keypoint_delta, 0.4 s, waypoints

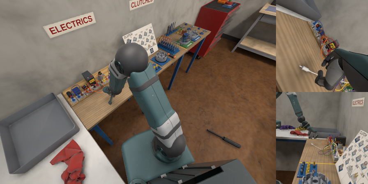R -217 713 490, 10 97 23, -85 -4 52, 7, tips 17 31 106, 18 63 107, 7 44 74. Base. Camera 1629, 0 81 59, 100 0 0

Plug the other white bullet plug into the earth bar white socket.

R495570489502500498493499502t500500500i500500500m500500499 B500500500
